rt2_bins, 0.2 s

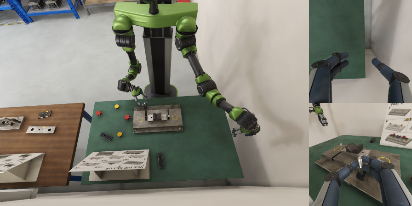R 469 -52 960, 75 62 -24, 64 -77 0, 4, tips 0 -12 146, 12 9 147, -12 10 147. L 672 610 1032, 0 0 -100, -2 100 0, 53, tips 0 36 146, 12 -34 147, -12 -34 147. Base. Camera 1005 155 1997, -46 -11 -88, -12 99 -6

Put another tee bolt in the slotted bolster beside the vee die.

0 127 128 120 128 128 128 255 128 128 128 128 128 128 128 128 128 128 128 128 128 128 128 146 128 128 128 128 128 128 128 128 128 128 128 128
